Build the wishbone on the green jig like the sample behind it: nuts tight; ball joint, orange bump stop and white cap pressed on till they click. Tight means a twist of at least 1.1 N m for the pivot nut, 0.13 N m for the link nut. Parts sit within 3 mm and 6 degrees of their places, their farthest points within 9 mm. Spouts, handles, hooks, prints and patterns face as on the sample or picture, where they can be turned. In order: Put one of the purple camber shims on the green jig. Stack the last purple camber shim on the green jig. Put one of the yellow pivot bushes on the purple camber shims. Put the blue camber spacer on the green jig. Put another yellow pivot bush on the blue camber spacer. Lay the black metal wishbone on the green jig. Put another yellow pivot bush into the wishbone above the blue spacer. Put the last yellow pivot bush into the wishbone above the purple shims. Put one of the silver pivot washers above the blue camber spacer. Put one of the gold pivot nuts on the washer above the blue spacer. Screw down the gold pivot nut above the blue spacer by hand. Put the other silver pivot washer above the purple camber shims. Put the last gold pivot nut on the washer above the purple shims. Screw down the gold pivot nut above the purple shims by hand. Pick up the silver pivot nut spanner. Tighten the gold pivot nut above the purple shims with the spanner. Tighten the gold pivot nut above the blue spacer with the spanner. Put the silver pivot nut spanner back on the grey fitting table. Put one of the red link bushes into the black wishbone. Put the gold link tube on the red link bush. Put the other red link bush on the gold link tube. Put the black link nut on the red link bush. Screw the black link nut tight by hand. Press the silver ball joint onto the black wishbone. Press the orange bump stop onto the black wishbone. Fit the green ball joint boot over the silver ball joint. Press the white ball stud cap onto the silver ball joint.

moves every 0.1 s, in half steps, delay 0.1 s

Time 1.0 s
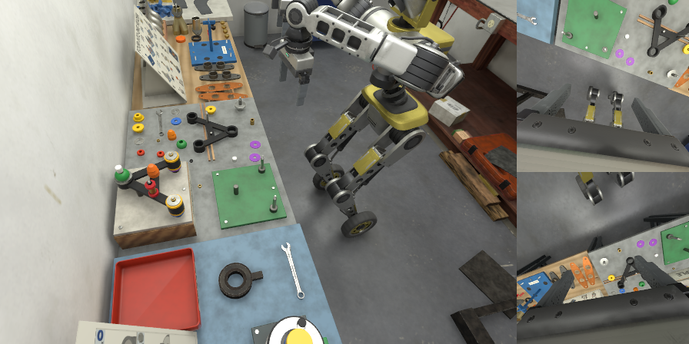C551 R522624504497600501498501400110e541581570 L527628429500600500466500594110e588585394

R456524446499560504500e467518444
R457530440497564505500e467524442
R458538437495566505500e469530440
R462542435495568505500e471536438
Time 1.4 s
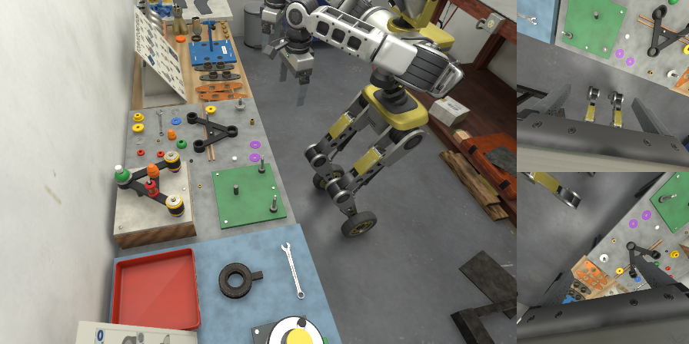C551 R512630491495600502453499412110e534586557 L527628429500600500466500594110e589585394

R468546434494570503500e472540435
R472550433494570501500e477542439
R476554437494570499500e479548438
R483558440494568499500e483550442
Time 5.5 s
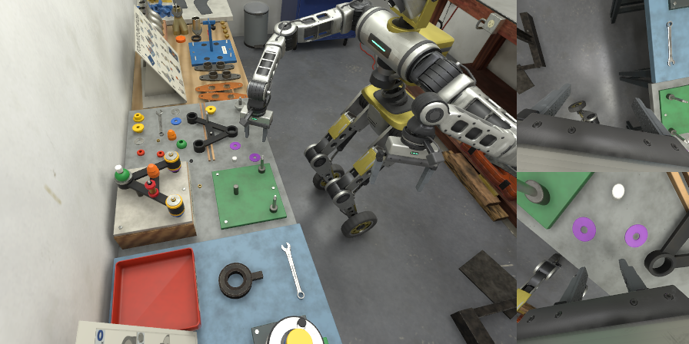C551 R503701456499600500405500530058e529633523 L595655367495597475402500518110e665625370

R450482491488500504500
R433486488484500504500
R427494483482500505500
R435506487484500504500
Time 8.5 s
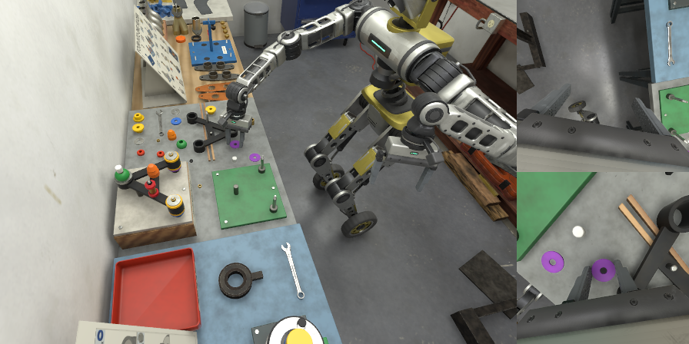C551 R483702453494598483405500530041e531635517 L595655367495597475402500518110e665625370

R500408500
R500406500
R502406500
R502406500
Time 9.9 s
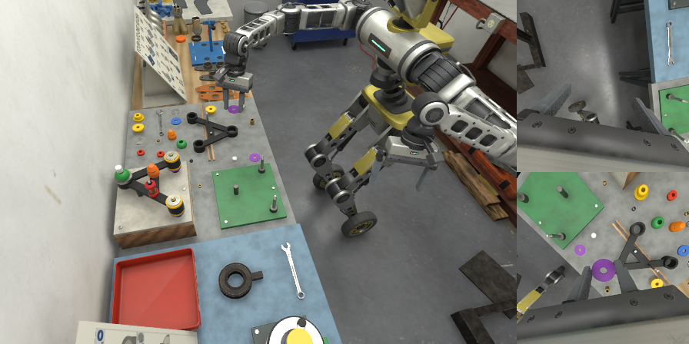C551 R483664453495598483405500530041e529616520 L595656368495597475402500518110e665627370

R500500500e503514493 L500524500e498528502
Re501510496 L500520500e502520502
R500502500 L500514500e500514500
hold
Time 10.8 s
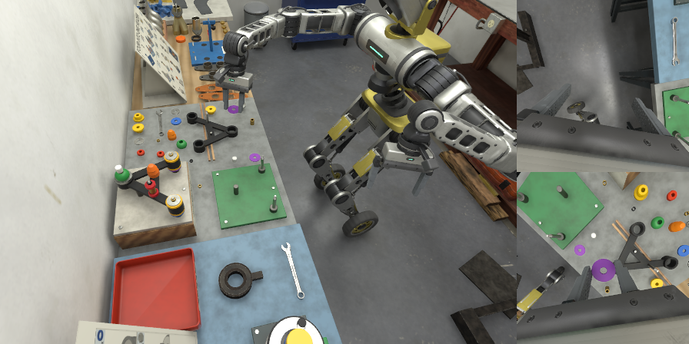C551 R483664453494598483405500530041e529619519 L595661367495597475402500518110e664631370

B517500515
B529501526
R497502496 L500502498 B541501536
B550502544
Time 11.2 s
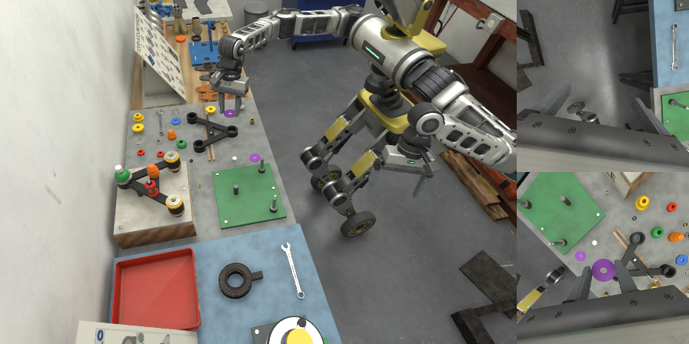C551 R477664441495598483403500525041e517619507 L594661363497597474401500513110e663632369

R500502498 B557503551
R500502498 B561503554
B563503556
B561503555
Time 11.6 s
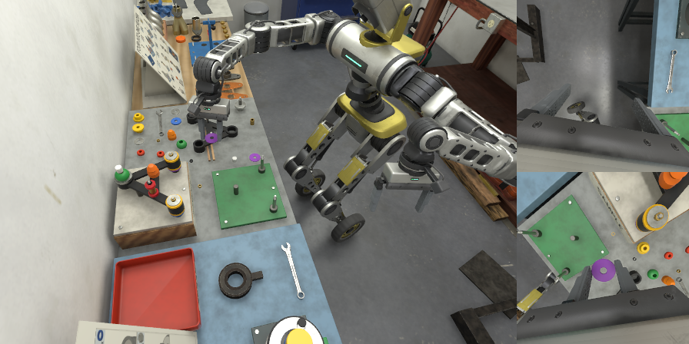C551 R465664407498598482400500509041e493619478 L592661348501597474400500497110e659632365

B557503551
L502500500 B550502545
B542502537
B531501528
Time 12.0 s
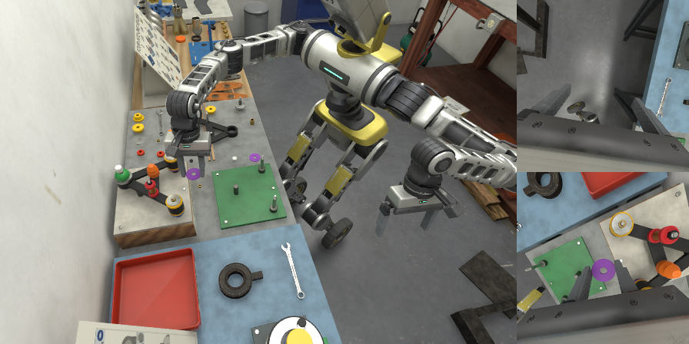C551 R458664374501598482400500494041e476619450 L592661334505597475402500482110e656632362

L500500500 B519500517
R501498504
L498498502
hold
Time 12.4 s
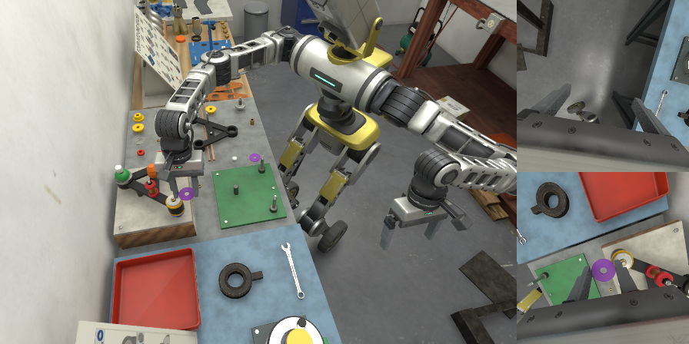C551 R456664364502598482401500490041e473619444 L593661330506597475403500478110e655631361

hold
hold
hold
R503498504
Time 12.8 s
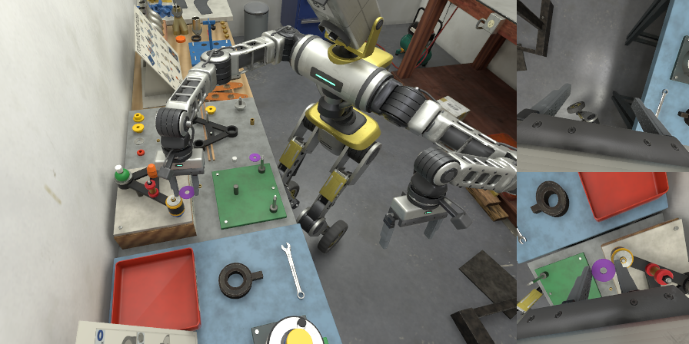C551 R457664365502598482401500490041e473619444 L593661331506597475402500478110e655631361

R521492521500504500500
R541486543500510500500
R555494561500512500500
R565510569500514498500
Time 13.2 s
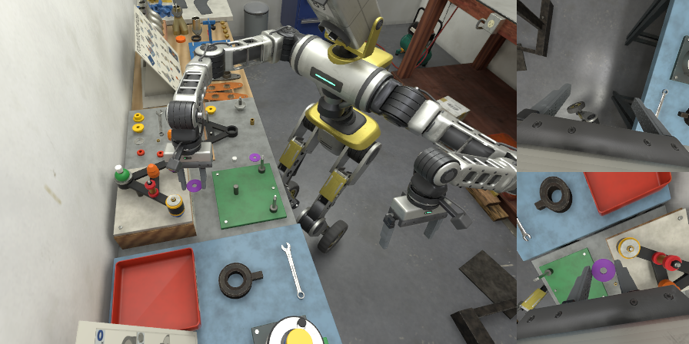C551 R464662373500598482400499496041e465618454 L592661330506597475402500478110e655631361

R569522573502514498500
R569526573502514498500
R569526573502514500500
R569526573502514500500
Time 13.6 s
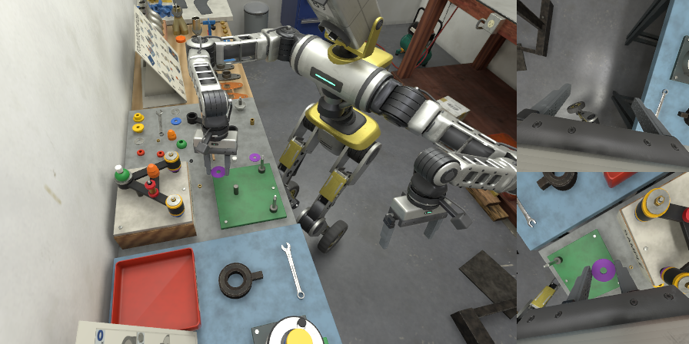C551 R479667388498598482400499506041e458620467 L592661330506597475403500478110e655631361

R569526573502514498500
R569526573502516498500
R569526573502516500500
R569526571500514500500
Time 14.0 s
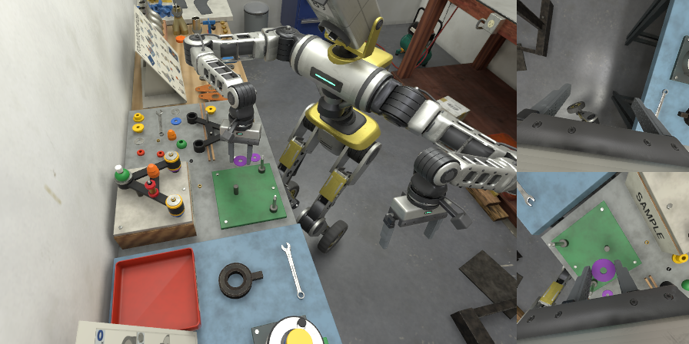C551 R495673404496598482402500518041e456622473 L592661330506597475403500478110e655631361

R567530569500514500500
R562536564502514498500
R548538550502512498500e499514496
R533536533500508500500
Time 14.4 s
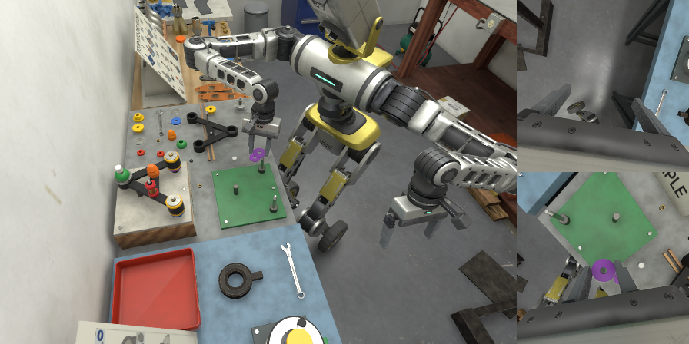C551 R508680417495598483404500527041e455626474 L593661330506597475403500478110e655631361

R517524518500504500500
hold
R500500500
hold
R500500498
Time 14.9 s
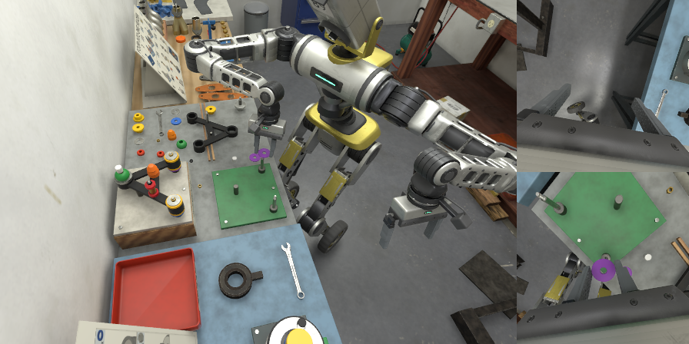C551 R510683420495598483404500529041e456627473 L592661330506597475403500478110e655631361

R496508499
R492518499
R494520499
R498520498
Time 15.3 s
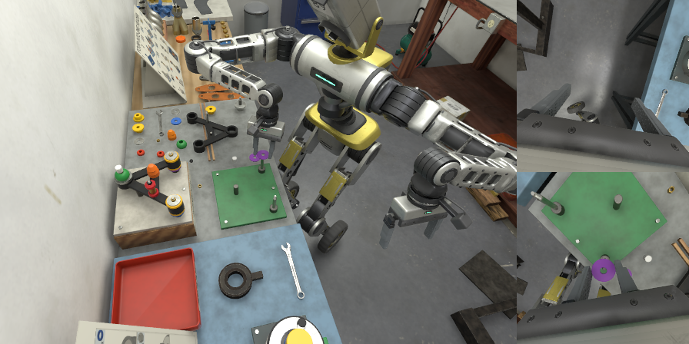C551 R509686419495598483404500529041e455629474 L592661330506597475403500478110e655631361

R500526498
R500534500
R500540500
R500546500
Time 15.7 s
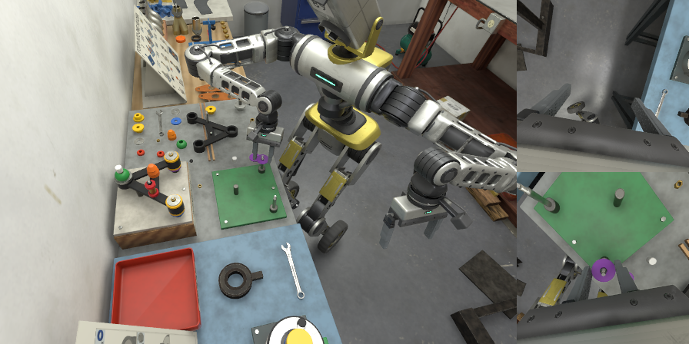C551 R509693419495598483404500529041e456633474 L593661330506597475403500478110e655631361

R500540500
R500534500
R500526500
R500518500
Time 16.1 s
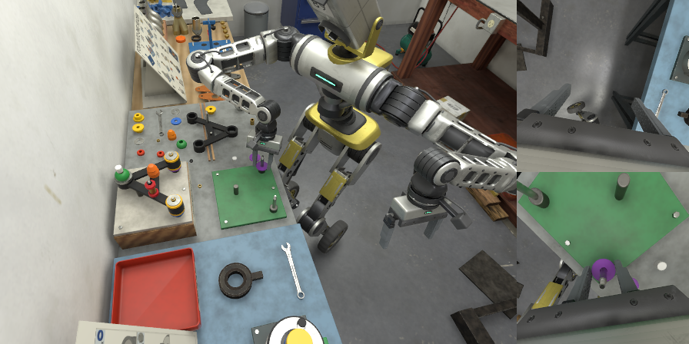C551 R509701419495598483404500529041e456638474 L592661330506597475403500478110e655631361

R500508500
hold
R500500500502500500500
hold
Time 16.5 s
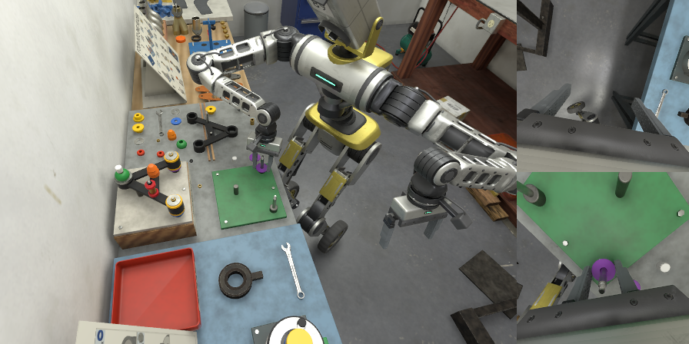C551 R509702419495598483404500529041e456638474 L593661330506597475403500478110e655631361

R500500500
R500500500500500500511
hold
hold
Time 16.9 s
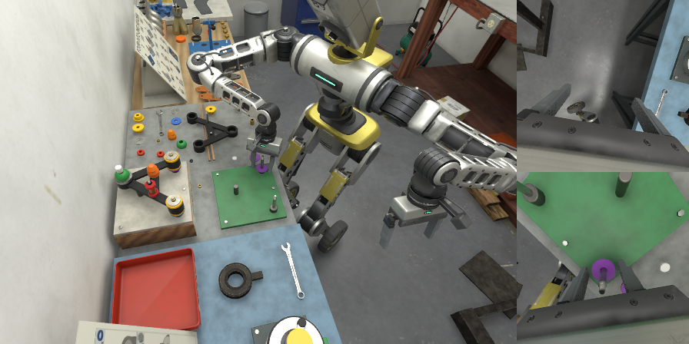C551 R509702419495598483404500529052e456638474 L593661330506597475403500478110e655631361

hold
R500482500e499484496
R500462502500502500505e496472499
R496438515504508499500
R490426530510516497500
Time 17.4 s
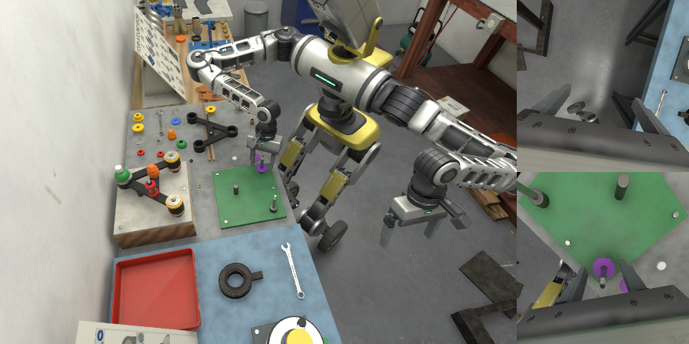C551 R509696420495599484405500530057e456633474 L593661330506597475403500478110e655631361

R486444544514520496500
R482478555514520496500
R481524559511520494500
R484560555511518494500
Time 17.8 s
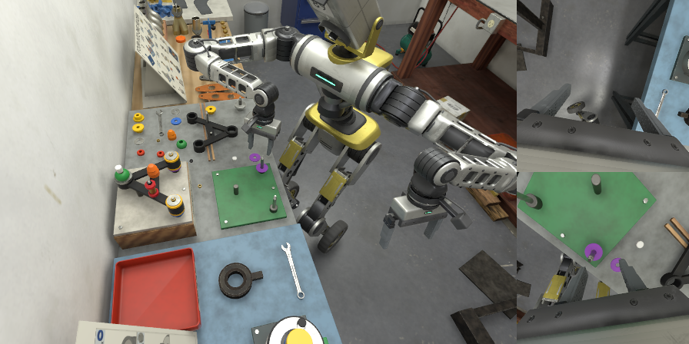C551 R505687430496600493410500544057e453630484 L593661330506597475403500478110e655631361

R488566542511516494500
R490554530507512495500
R494530517504506497500
R499510506
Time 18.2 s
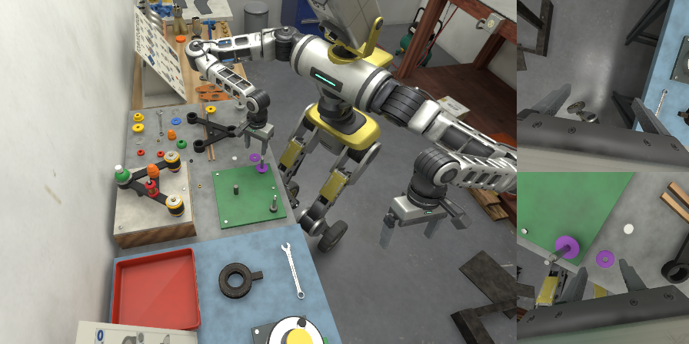C551 R503700439500600500415500553057e453637491 L592661330506597475403500478110e655631361

hold
hold
R500522500e501504496
R500544500
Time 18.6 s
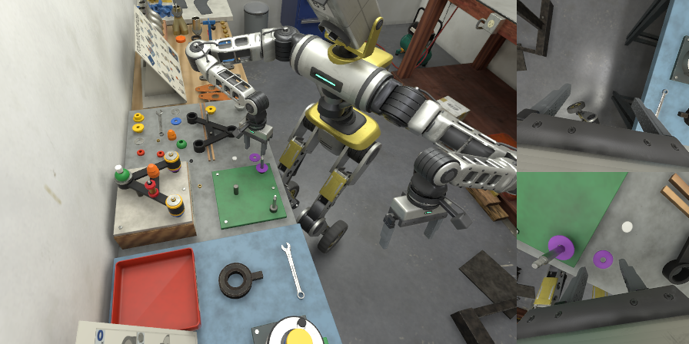C551 R503701439500600500415500553057e453637490 L593661330506597475403500478110e655631361

R500544500
R500530500
R500516500
hold
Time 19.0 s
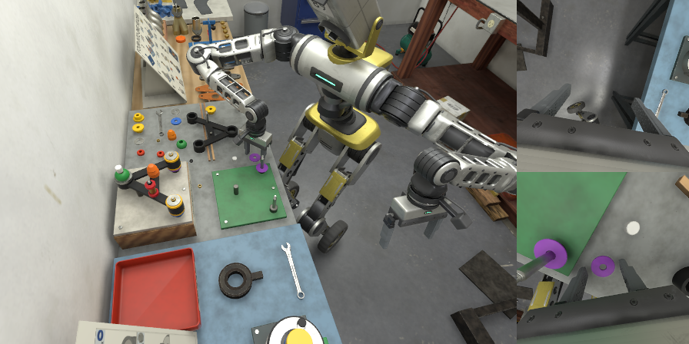C551 R503709439500600500415500553057e454641490 L592661330506597475403500478110e655631361

hold
R500500500500500500460
R500500500500500500460
R500500500500500500460
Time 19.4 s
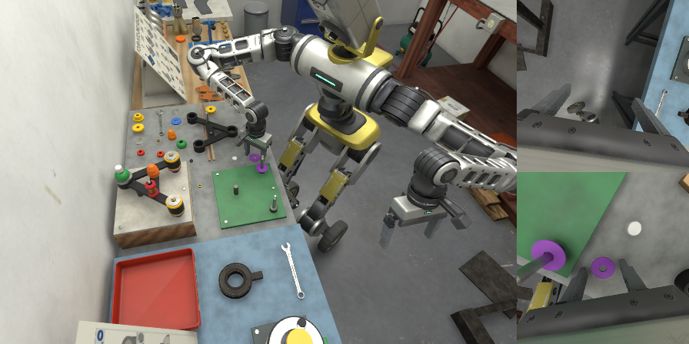C551 R503710439500600500415500553042e454641490 L592661330506597475403500478110e655631361

R500500500500500500490
R500500500500500500490
R500500500500500500490
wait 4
R500482500
R500462498500504500500
R502442490500516500500
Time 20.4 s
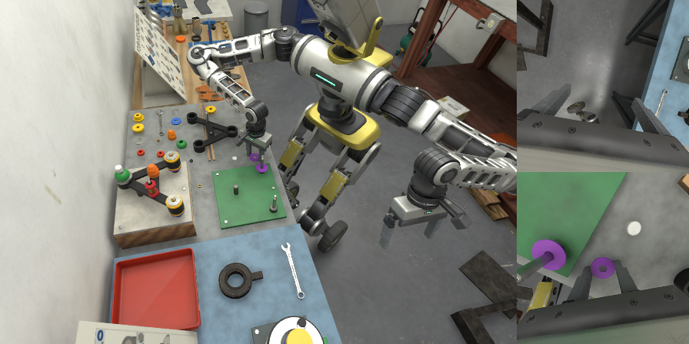C551 R503707439500600500416500554041e454639490 L592661330506597475403500478110e655631361

R507428479500530500500
R510422470500536500500
R513424468502536500500e500458458
R514436459502536500500
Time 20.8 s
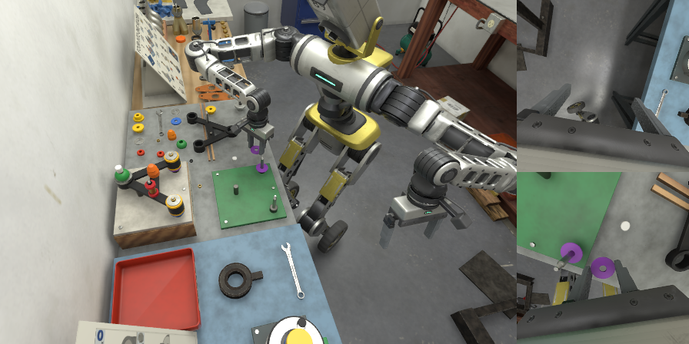C551 R504691434500600500429500571041e454631484 L593661330506597475403500478110e655631361

R517450451500536500500
R518478447500532500500
R517500449500526500500
R511506468500516500500
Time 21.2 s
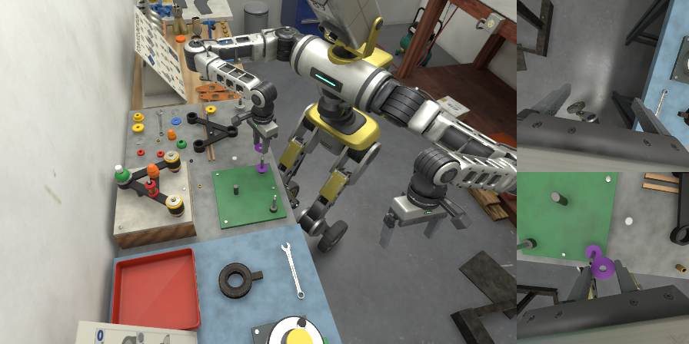C551 R508683423500600501450499586041e456629471 L593661330506597475403500478110e655631361

hold
R500502498
hold
hold
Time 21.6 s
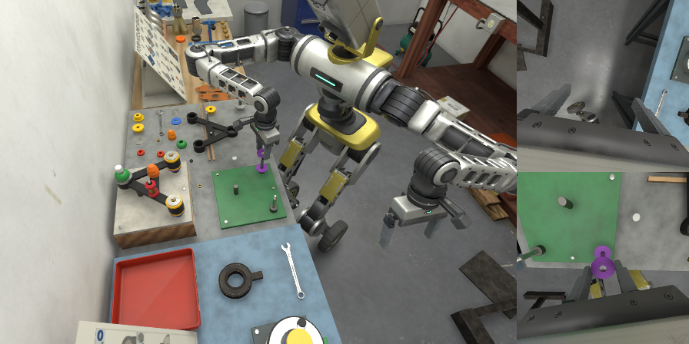C551 R509684420500600501454499589041e457629470 L592661330506597475402500478110e655631361

R500508500
R500516500
R500522500
R500526502
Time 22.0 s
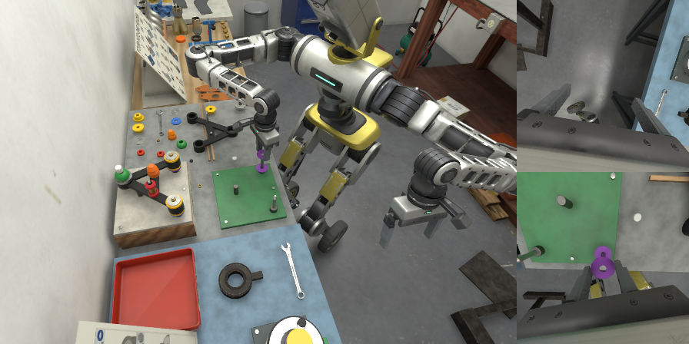C551 R509686420500600501454499589041e457630470 L592661330506597475403500478110e655631361

R500536500498500500500
R500546500
R500550500
R500548500
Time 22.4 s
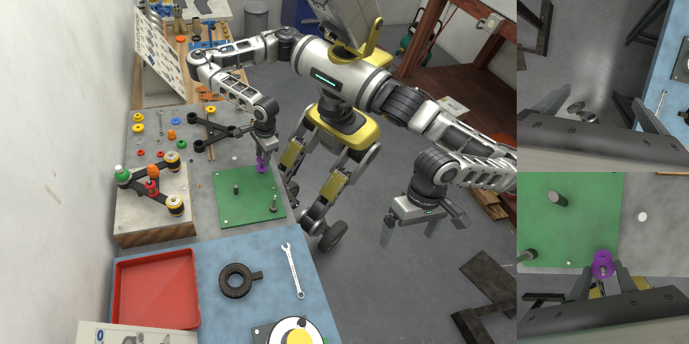C551 R509695420500600500454500589041e457636470 L592661330506597475403500478110e655631361

R500536500
R500524500
R500512498
R500504500
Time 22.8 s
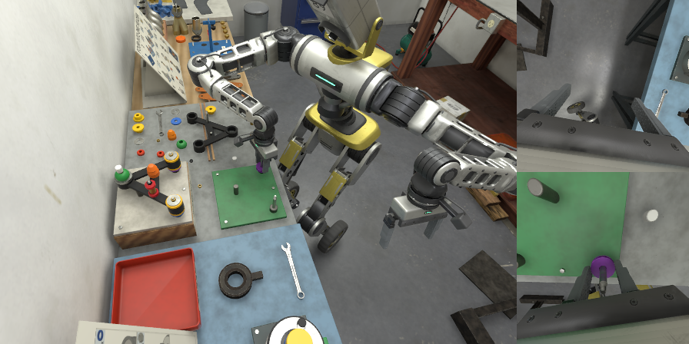C551 R509702420500600500454500589041e458639471 L593661330506597475403500478110e655631361

hold
hold
R500500500500500500511
hold
hold
